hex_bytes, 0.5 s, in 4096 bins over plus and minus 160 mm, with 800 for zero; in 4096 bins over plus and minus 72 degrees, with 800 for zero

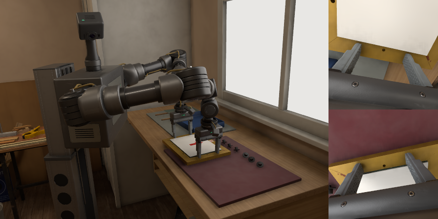R 163 511 1050, -2 100 6, -93 0 -38, 80. L 68 511 1282, 2 100 -6, -92 0 -38, 80. Base. Camera 556, -2 28 96, 100 5 0

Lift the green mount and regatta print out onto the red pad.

7E480281D80080080045282080282580080080046A800800800
